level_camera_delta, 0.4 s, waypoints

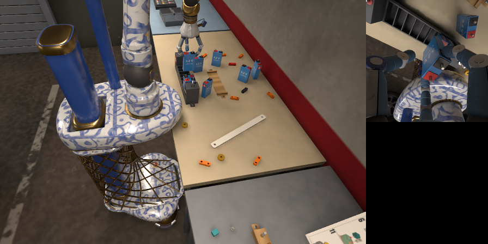R 44 544 933, 0 100 0, 19 0 -98, 54, tips 0 -30 145, 34 16 146, -33 15 146. Base. Camera 1607, 2 75 66, 100 -3 0

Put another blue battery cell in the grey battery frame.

R499555498500499500485t500500500i490498498m510499498 B500500500
